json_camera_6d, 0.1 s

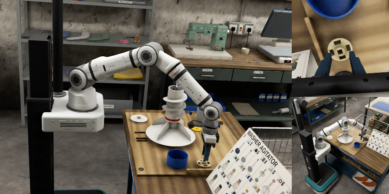R 272 266 1664, -9 92 38, 1 -38 93, 39. Base. Camera 917, 9 -92 -37
{"arm": {"position": [0.272, 0.266, 1.664], "rotation": [-0.996, -0.085, -0.025, 0.010, -0.378, 0.926], "gripper": 0.039}, "base": [0.000, 0.000, 0.000]}

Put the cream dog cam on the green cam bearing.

{"arm": {"position": [0.271, 0.278, 1.669], "rotation": [-0.996, -0.085, -0.024, 0.010, -0.378, 0.926], "gripper": 0.039}, "base": [0.000, 0.000, 0.000]}
